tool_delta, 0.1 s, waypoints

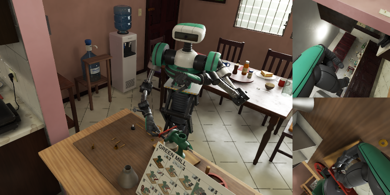R 107 885 1023, 67 -1 -74, -24 94 -24, 7, tips 14 34 124, 24 56 125, 6 58 126, -10 43 56, -22 42 51. L 179 543 997, -71 57 -41, 69 69 -24, 13, tips 15 -27 124, 15 -66 126, 7 -43 74, -10 -40 66, -22 -39 59. Base. Camera 1026, 2 52 85, 100 -4 0

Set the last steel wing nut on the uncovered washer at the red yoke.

R500499498500500499493t503511497i499495498m500493497r500500500l501500500 L500500499500500500501t500500500i500500500m500500500r501501500l501500499 B500500500
